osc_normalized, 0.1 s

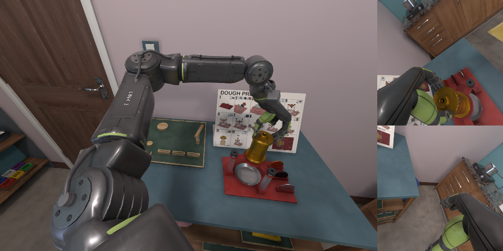R 423 -296 251, 0 0 -100, 100 0 0, 96, tips 15 -12 123, 21 106 124, 4 106 125, -13 107 122, -28 104 102. L 507 180 250, -8 5 -100, -72 69 9, 48, tips 15 -13 125, 24 -76 125, 6 -76 125, -10 -43 56, -22 -42 51. Base. Head 51 38. Camera 76 66 573, 50 61 -62, 77 -63 0

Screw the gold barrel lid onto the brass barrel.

[0.000, 0.000, 0.000, 0.000, 0.000, 0.000, -1.00, 0.000, 0.000, 0.000, 0.000, 0.000, 0.000, 0.000, 0.000, 0.000, 0.000, 0.000, 0.000, 0.000, 0.000, 0.000, -0.005, -0.002, 0.000, 0.007, 0.002, -0.307, 0.32, 0.000, 0.000, 0.000, 0.000, 0.000, 0.000, 0.000, 0.000, 0.000, 0.000, 0.000, 0.000, 0.000, 0.000, 0.000, 0.000, 0.000, 0.000, 0.000, 0.000]
